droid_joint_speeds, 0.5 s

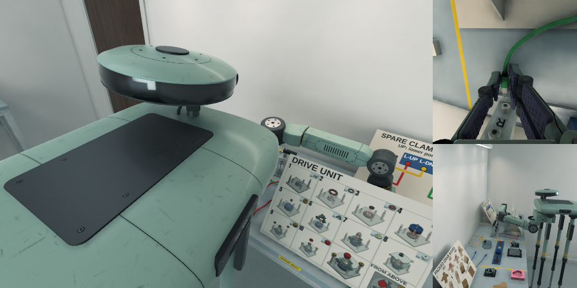R joints 7 103 88 93 79 75 85, 530 -509 46, -3 -29 -96, 10 95 -29, 14. Torso joints 615. Base. Camera -179 -252 681, 72 42 -55, 51 -86 2

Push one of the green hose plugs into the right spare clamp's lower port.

[0.00, -0.02, 0.01, -0.10, 0.00, 0.01, 0.10, 0.94, 0.000, 0.000, 0.000, 0.000]
